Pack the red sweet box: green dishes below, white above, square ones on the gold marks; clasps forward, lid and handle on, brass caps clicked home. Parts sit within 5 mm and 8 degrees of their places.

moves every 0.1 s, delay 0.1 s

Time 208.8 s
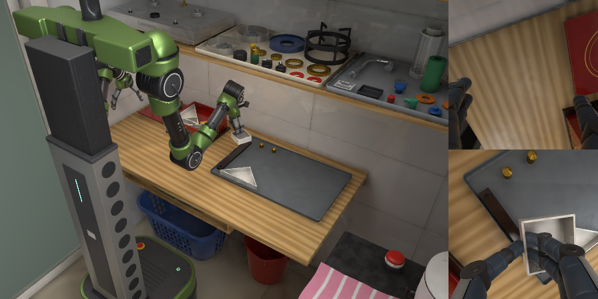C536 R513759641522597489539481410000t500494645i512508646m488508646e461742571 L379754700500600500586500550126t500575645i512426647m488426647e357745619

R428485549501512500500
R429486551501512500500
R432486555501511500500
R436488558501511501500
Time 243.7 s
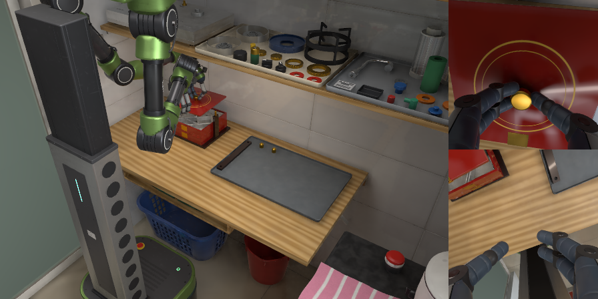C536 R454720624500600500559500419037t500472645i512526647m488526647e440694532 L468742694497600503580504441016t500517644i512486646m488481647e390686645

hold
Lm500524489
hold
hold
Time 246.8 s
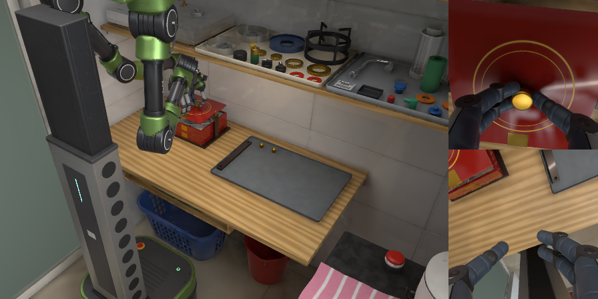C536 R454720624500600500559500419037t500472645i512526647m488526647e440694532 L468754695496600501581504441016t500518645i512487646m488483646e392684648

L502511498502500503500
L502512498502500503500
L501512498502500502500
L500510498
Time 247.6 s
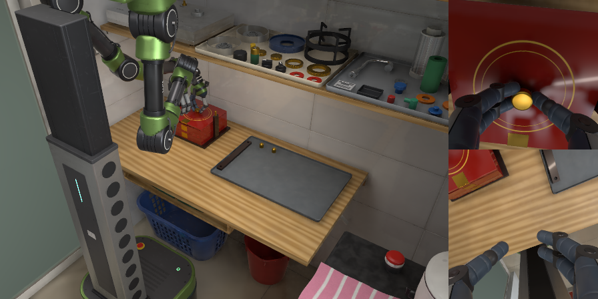C536 R454720624500600500559500419037t500472645i512526647m488526647e440694532 L468762694492600504580509441016t500518645i512487646m488483646e395682649

hold
hold
hold
hold
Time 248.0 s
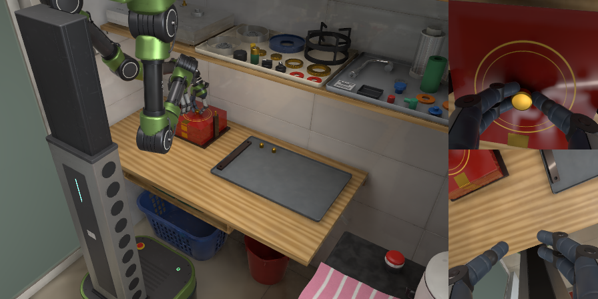C536 R454720624500600500559500419037t500472645i512526647m488526647e440694532 L468763694492600504581509441016t500518645i512487646m488482646e395682649

L500501499t500488496i500509497m500512496
Lt500501500i500501500m500501500
Lt500502500i500499500m500499500
L499501499t500503500i500498500m500498500
Lt500503500i500497500m500497500
Lt500508500i500489500m500493500
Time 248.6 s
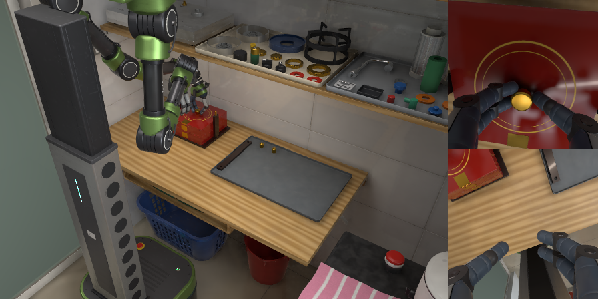C536 R454720624500600500559500419037t500472645i512526647m488526647e440694532 L468764694492600504581509441021t500521645i512484646m488479647e395682649

Li500488500m500492500
Lt500507501m500496500
Lt500506501i500496500
hold
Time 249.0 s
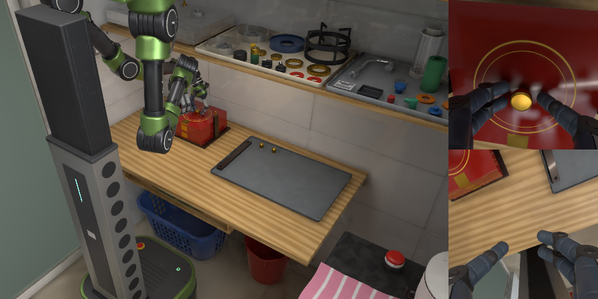C536 R454720624500600500559500419037t500472645i512526647m488526647e440694532 L468764694492600504581509441036t500527645i512473646m488473647e395682649

L499492499
L499477500
L500471500t500500501
L499476499t500498500
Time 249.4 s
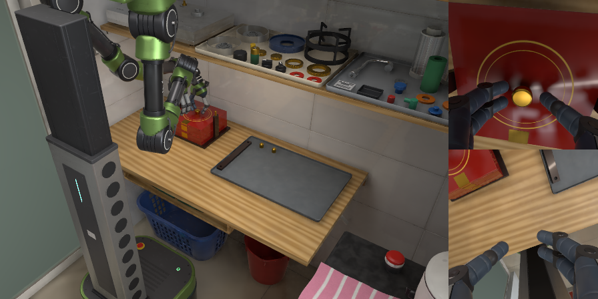C536 R454720624500600500559500419037t500472645i512526647m488526647e440694532 L468760694492600504580509441040t500530646i512473646m488473647e395682648

Lt500497500
hold
hold
L500499500
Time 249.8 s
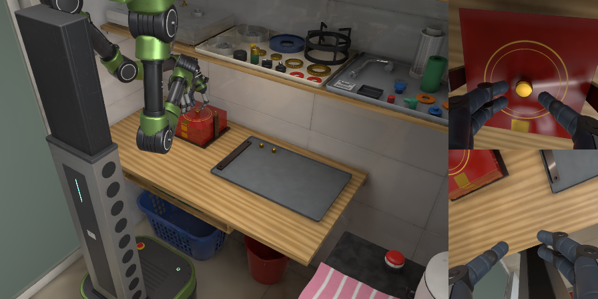C536 R454720624500600500559500419037t500472645i512526647m488526647e440694532 L468756694492600504580509441038t500528646i512473646m488473647e393683647

hold
R495502494500496500500 L495495498500499500500
R487507484500488500500 L486487494500498500500
R477514472500477500500 L470483488500493499500
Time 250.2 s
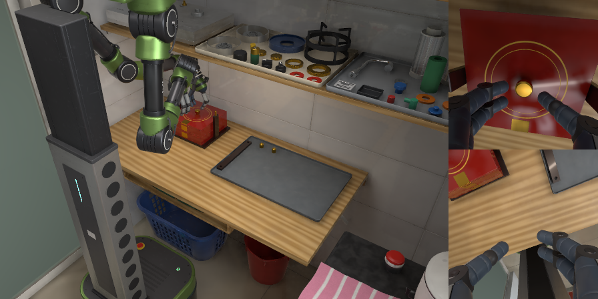C536 R453720623500600500560500420037t500472645i512526647m488526647e440694531 L468755694492600504581509442037t500528646i512473646m488473647e393683647

R468521460500466501500 L452484481500487499500
R467529454501457501500 L436488474499481498500
R474539452501451502500 L425492471499475497500
R490547463502449501500 L420496468499472497500
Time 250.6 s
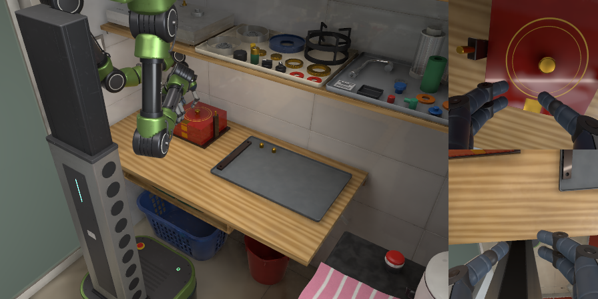C536 R445727612500600501585500447037t500472645i512526647m488526647e439691522 L453751689493600502588507454037t500528646i512473646m488473647e381690639

R511553480503448500500 L418499468500469497500
R529554503507450497500 L420501469500469497500
R542550524511455494500 L423503470500471497500
R550545536513457489500 L430504472500474497500
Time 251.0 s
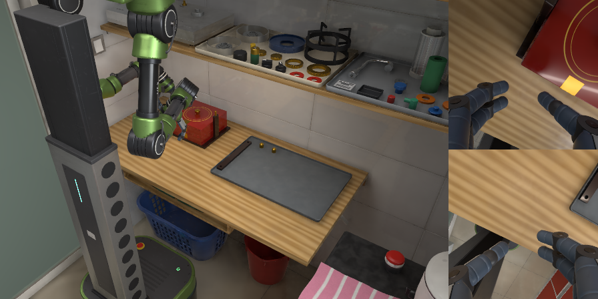C536 R448744606500600505600500500037t500472645i512526647m488526647e436690521 L428750680497600500599503484037t500528646i512473646m488473647e359696619

R555541540513456485500 L438505475500479498500
R555537537511454483500 L450504479501484499500
R553534530507451482500 L461503483501489500500
R548530522502449483500 L473502488
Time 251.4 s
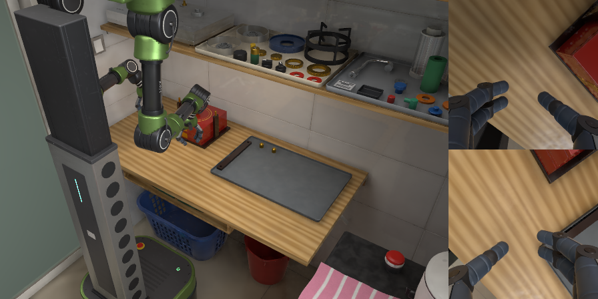C536 R465757618509597521587483545037t500472645i512526647m488526647e439694535 L409752673500600500600500507037t500528646i512473646m488473647e346694600

R544528514497448485500 L485501493500497500500
R540525508493448487500
R537523503489448489500
R535521498485449492500
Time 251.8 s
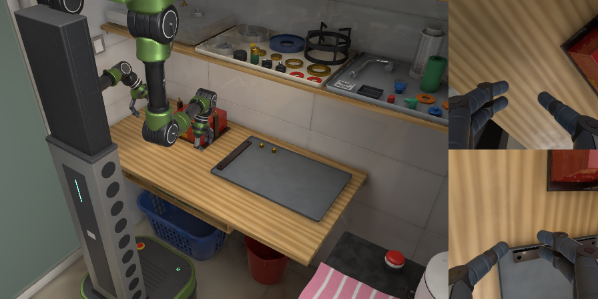C536 R480766622511596524546474585037t500472645i512526647m488526647e444696546 L404752671500600500599500511037t500528646i512473646m488473647e344692594

R534519495481449495500
R534516493479450497500
R535513495477450499500
R540509502479450499500
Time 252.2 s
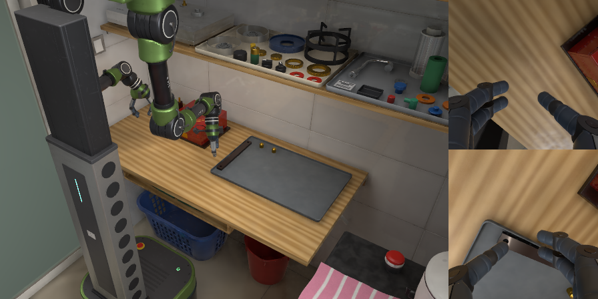C536 R490773621505599509493491599037t500472645i512526647m488526647e449696556 L404752671500600500599500511037t500528646i512473646m488473647e344692594

R546505515484450499500
R550501525490452498500
R550499532495455498500
R545498532498462498500
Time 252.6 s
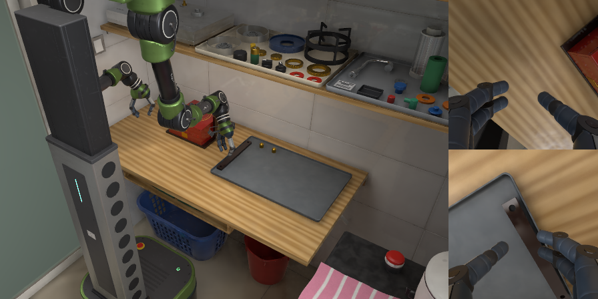C536 R505775624503600495444506582037t500472645i512526647m488526647e454694568 L404752671500600500599500511037t500528646i512473646m488473647e344692594

R538498529499470498500
R528499521500480498500
R517499513
hold
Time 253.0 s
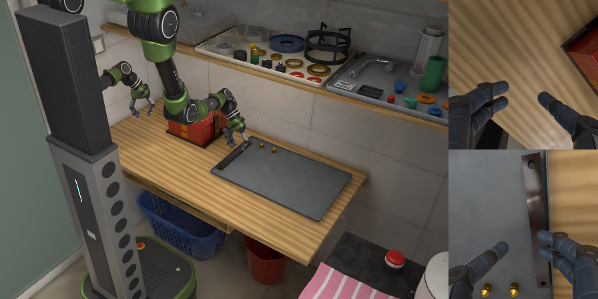C536 R517775632506600494421508561037t500472645i512526647m488526647e459692575 L404752671500600500599500511037t500528646i512473646m488473647e344692594

hold
hold
hold
hold
hold
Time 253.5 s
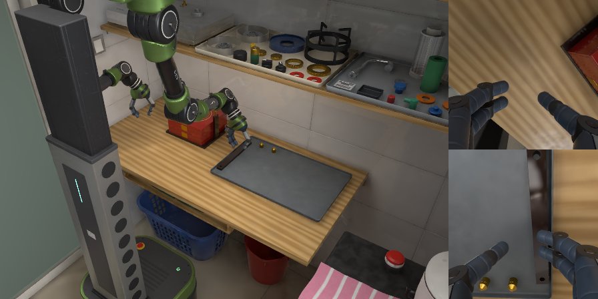C536 R518775634507600495420509559037t500472645i512526647m488526647e460692576 L404752671500600500599500511037t500528646i512473646m488473647e344692594

R499500500
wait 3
R499508500
R499516499
R499523499
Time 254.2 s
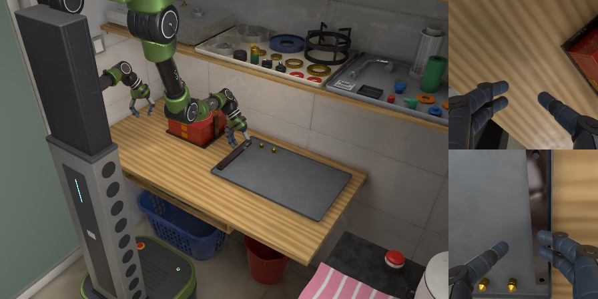C536 R518776634507600495420509559037t500472645i512526647m488526647e460692576 L404752671500600500599500511037t500528646i512473646m488473647e344692594

R499525500
R499524500
R500520499
R504512496
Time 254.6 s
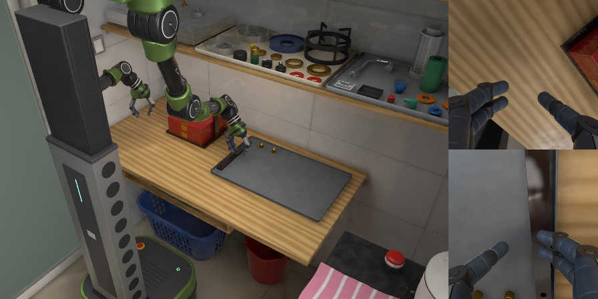C536 R518784634507600495420509559037t500472645i512526647m488526647e462691580 L404752671500600500599500511037t500528646i512473646m488473647e344692594

R509506492
R512502490
R514502488
R515502487
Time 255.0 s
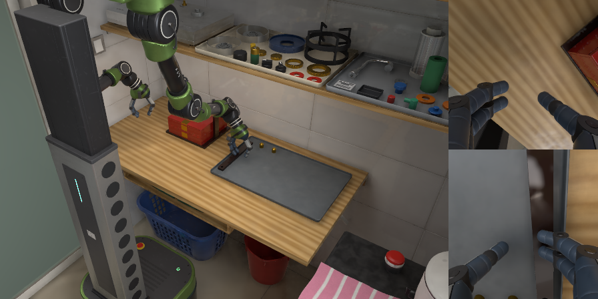C536 R520786632507600495420508559038t500472645i512526646m488527646e463690581 L403752671500600500599500511037t500528646i512473646m488473647e344692594

R516502487
R516502487
R514501487
R509495490500500500500
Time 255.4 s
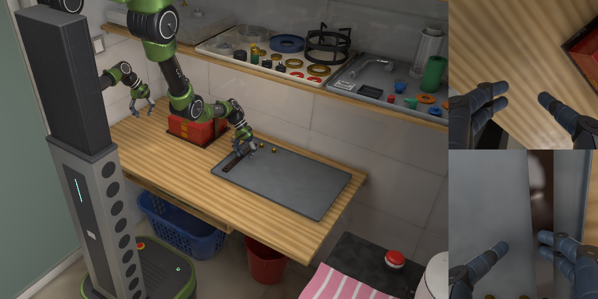C536 R525786629507600495420508559038t500472645i512527646m488527646e465690579 L404752671500600500599500511037t500528646i512473646m488473647e344692594

R502489495501500501500
R494487502503500503500
R488489507504500506500
R484494510505500507500
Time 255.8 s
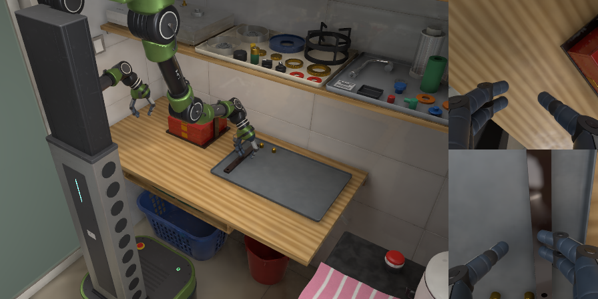C536 R526784628505600496420506559038t500472645i512527647m488527647e464691577 L404752671500600500599500511037t500528646i512473646m488473647e344692594

R483497510505500507500
R487499508
R492499505502500503500
R497499502
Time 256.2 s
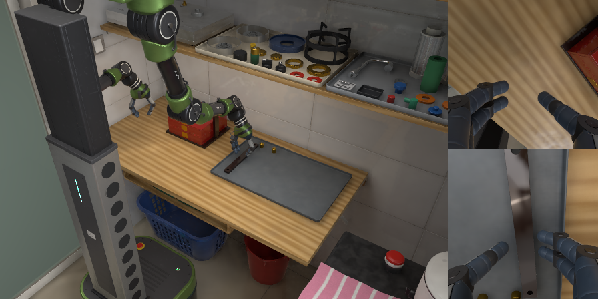C536 R521782631498600501419498559038t500472645i512527647m488527647e463692575 L404752671500600500599500511037t500528646i512473646m488473647e344692594

hold
hold
R500507499
R500515498
R500520498
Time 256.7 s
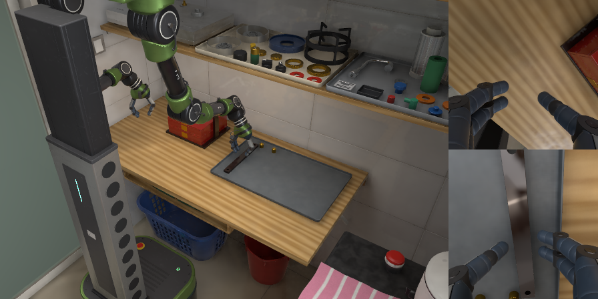C536 R521783632497600502419496559038t500472645i512527647m488527647e463692576 L404752671500600500599500511037t500528646i512473646m488473647e344692594

R500519498
R500513499
hold
hold
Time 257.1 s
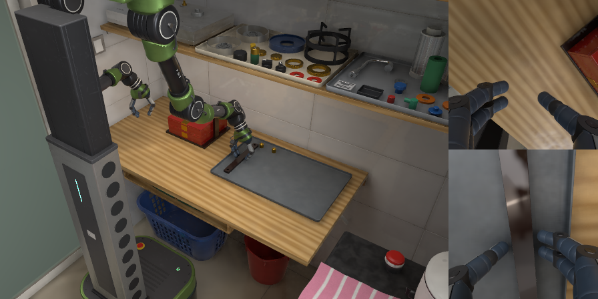C536 R521788631497600502419496559038t500472645i512527647m488527647e465690579 L404752671500600500599500511037t500528646i512473646m488473647e344692594

hold
hold
Rt500500501
Rt500503501i500496500m500496500
Rt500504501i500495500m500495500
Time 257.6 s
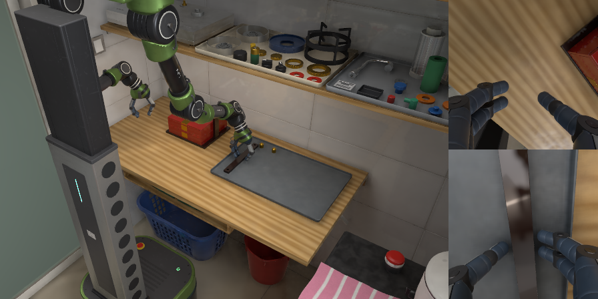C536 R521789631497600502419497559037t500472645i512527647m488527647e465690579 L404752671500600500599500511037t500528646i512473646m488473647e344692594

Rt500505500i500495500m500495500
Rt500506500i500495500m500495500
Rt500506500i500495500m500495500
Rt500506500i500495500m500495500
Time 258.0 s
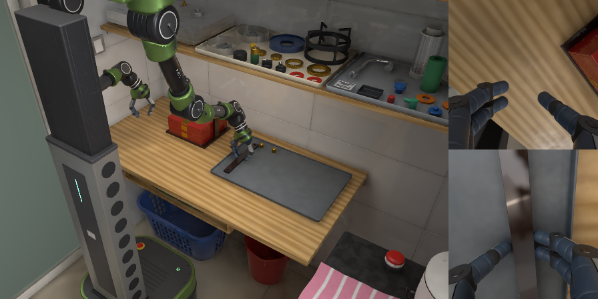C536 R521789631498600502419497559029t500476646i512521647m488522647e465690579 L404752671500600500599500511037t500528646i512473646m488473647e344692594

Rt500502500i500499500m500499500
Rt500511496i500492497m500492497
Rt500521491i500485494m500485494
Rt500527486i500480491m500480491
Rt500525488i500480492m500480492
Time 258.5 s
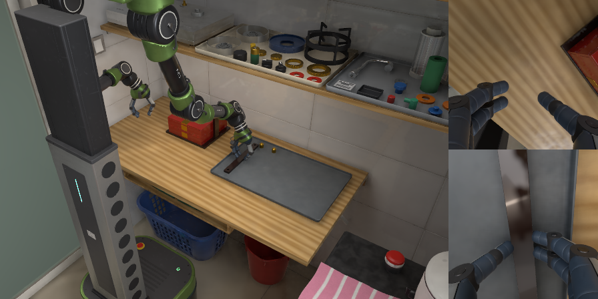C536 R521789631498600502419497559023t500480645i512519646m488519646e465690579 L404752671500600500599500511037t500528646i512473646m488473647e344692594

Ri500479492m500479492
Rt500524489
hold
R499499499
R499490499
R499481499
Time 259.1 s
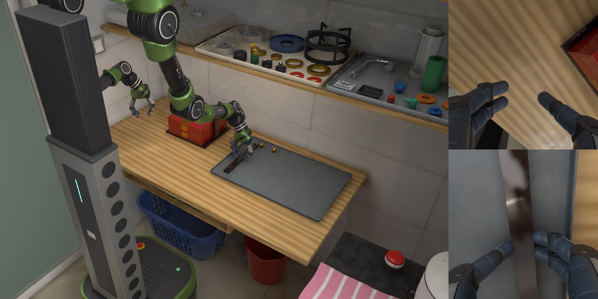C536 R521789631497600502419496559022t500480644i512519646m488519646e465690579 L404752671500600500599500511037t500528646i512473646m488473647e344692594

R500471500
R500468500
R499476499
R499486499
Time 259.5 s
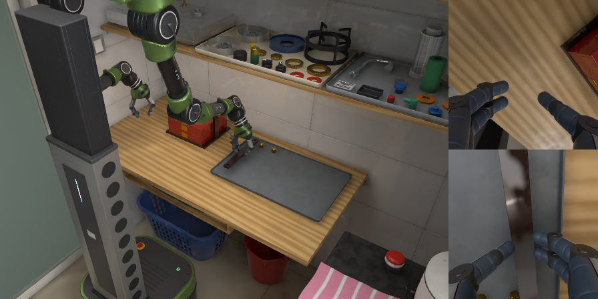C536 R521781631497600502419496559022t500481644i512519646m488519646e463692575 L404752671500600500599500511037t500528646i512473646m488473647e344692594

hold
hold
hold
hold
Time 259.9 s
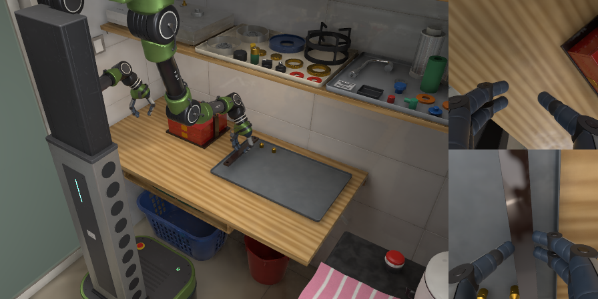C536 R521779631497600502419496559022t500481644i512519646m488519646e462692574 L404752671500600500599500511037t500528646i512473646m488473647e344692594

R495490510500495500500
R489480522500488500500
R482466539500479500500
R476457550500470500500
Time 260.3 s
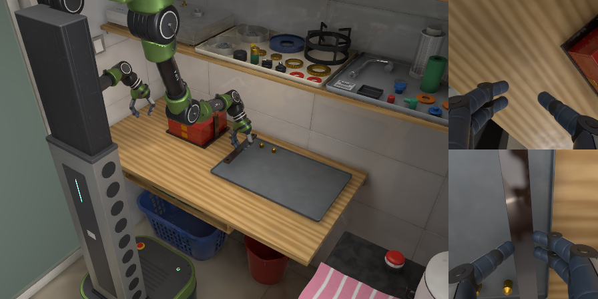C536 R519776635497600502415496553022t500481644i512519646m488519646e461692575 L404752671500600500599500511037t500528646i512473646m488473647e344692594

R472450559500463500500
R469446564500457500500
R465446566501454500500
R461448566501451500500
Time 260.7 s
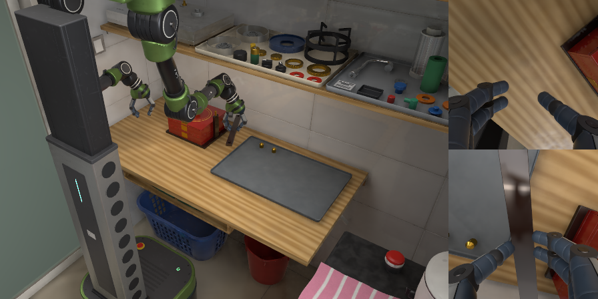C536 R512763651497600500403497522022t500481644i512519646m488519646e460691579 L404752671500600500599500511037t500528646i512473646m488473647e344692594

R453455564501451500500
R445463561501451500500
R435476556500452500500
R428487550500455501500
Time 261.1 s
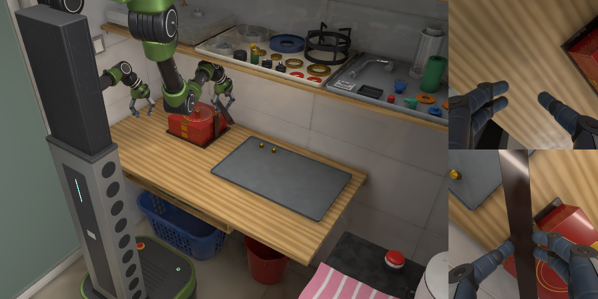C536 R497747675497600499407497463022t500481644i512519646m488519646e457689586 L404752671500600500599500511037t500528646i512473646m488473647e344692594

R429496542501460501500
R435501535501467501500
R446504528501475501500
R458506522501483501500t500523490i500478491m500478491
